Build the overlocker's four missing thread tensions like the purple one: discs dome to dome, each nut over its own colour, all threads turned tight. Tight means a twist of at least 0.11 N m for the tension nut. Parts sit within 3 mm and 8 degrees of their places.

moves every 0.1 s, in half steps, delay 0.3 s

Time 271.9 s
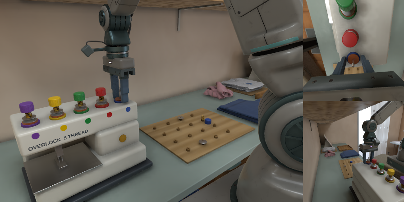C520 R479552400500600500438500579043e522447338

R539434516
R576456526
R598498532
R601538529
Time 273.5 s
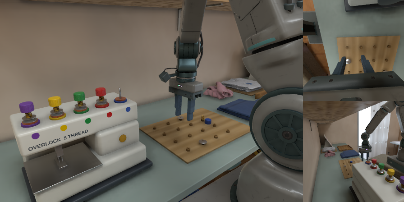C520 R533577412500600499438501579043e532449354

R545544508
R531528505
R514514502
R505504503
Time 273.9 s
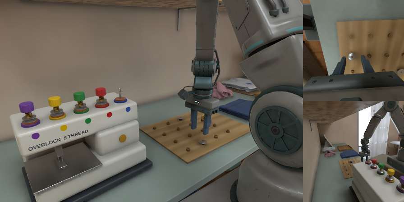C520 R547591415500600499438501579043e536456369

hold
hold
hold
R498526499
R499548497
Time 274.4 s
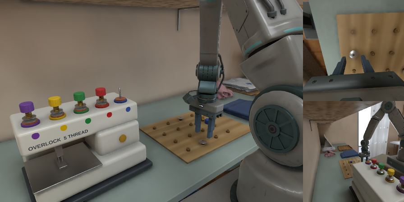C520 R550593415500600499438500579043e539458373

R501548498
R500528500
hold
hold
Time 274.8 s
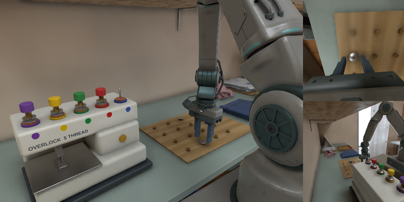C520 R550600415500600499438501579043e539461376

hold
R500500500502500501477
hold
hold
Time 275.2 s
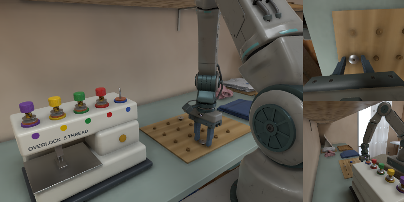C520 R550602415500600499438501579043e539463379

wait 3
R500490500
R500478500
R493458497
R482442496
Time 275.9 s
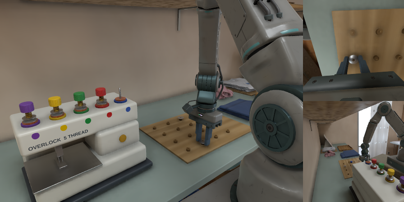C520 R550602415500600500438500579029e540463379

R459422492
R441412488
R428410484
R422412484
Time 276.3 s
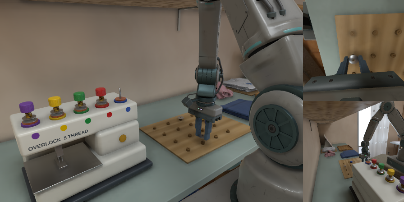C520 R548594414500600500438500579029e538458373

R420414483498500499500
R420416483
R418418482
R417418484
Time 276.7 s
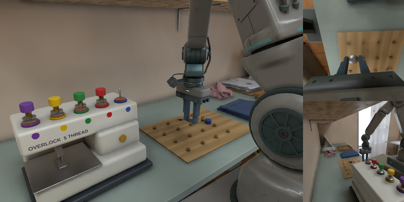C520 R533574412500600500438500579029e533448352

R417418484
R417418484
R417420484
R415420483
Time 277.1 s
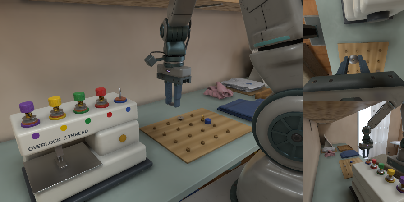C520 R518560409500600500439500579029e533444343

R412426481
R408434480
R413456478
R421476479
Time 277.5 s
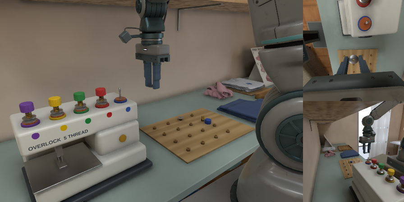C520 R502543405500600500439500579029e535442336

R441492484
R459498488
R479500493
hold
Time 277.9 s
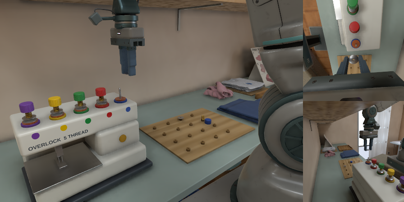C520 R482533401500600500439500579029e530443334

R500500500
hold
hold
R500524500
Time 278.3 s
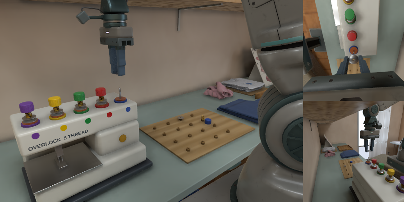C520 R479533399500600500439500579029e529444334

R499546502
R499554502
R499542502
R503532499
R502524501
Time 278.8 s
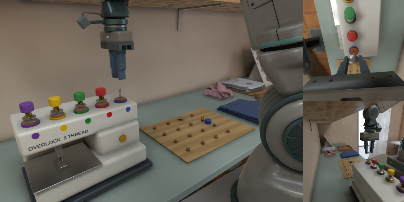C520 R479537399500600500439500579029e527444335

hold
R500504500
hold
hold
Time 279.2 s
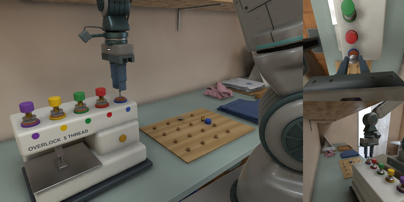C520 R479545400500600500439500579029e525446337

hold
R500522500e484506501
R500540500
R500540500
R502522501
R502508501
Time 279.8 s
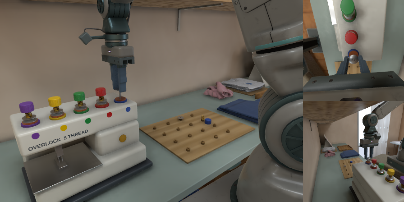C520 R479548400500600500439500579029e522447337

hold
hold
R500502500500498500511
hold
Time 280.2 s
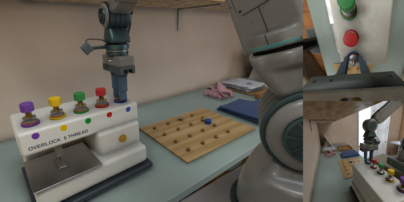C520 R479552400500600500439500579029e521447338

R500502500500500500500
hold
R500490500
R500476500
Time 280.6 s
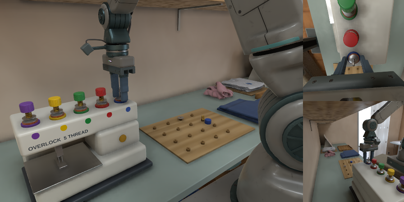C520 R479552400500600500438500578040e521447338

R502454501
R504434502
R524432515500500500503
R558452538
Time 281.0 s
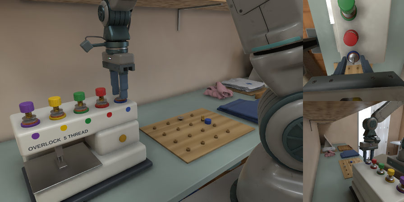C520 R479548400500600500438500579040e523446337

R581486559
R582522571
R573550576
R565564578
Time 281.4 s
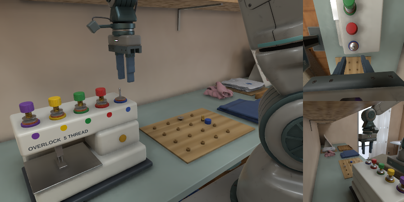C520 R486538404500600500438500579043e528444335

R562568579
R561570579
R559572578
R556572579
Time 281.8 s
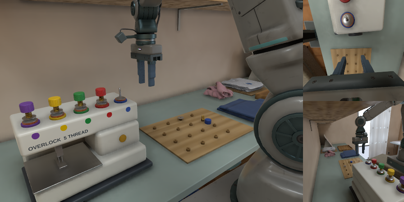C520 R500548420500600500438500579043e527447344

R557572577
R555572576
R557572577
R554572578
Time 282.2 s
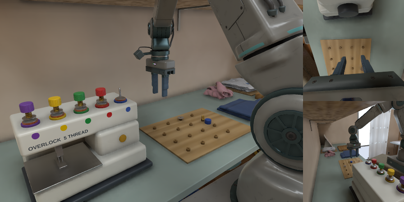C520 R512562435500600499438501579043e523455360

R557572577502500501500
R558572575
R554568569
R547560561
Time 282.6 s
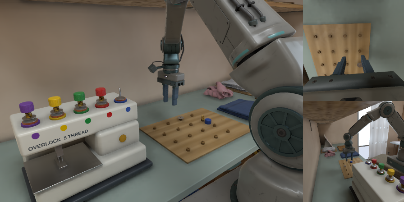C520 R524577451500600499438501579043e524467376

R536546547
R524532533
R515518520
hold
